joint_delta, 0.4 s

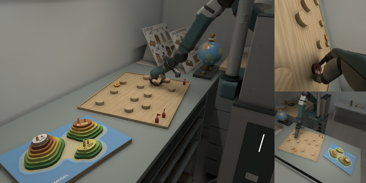R joints -87 46 107 -18 -40, 102 601 22, 39 21 -89, -46 89 1, 20, tips 13 24 124, 14 74 126, 7 44 72. Torso joints 598. Base. Camera -1077 20 541, 78 47 -40, 53 -85 3

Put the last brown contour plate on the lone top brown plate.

R502502494515521485t502506499i502489499m500500494
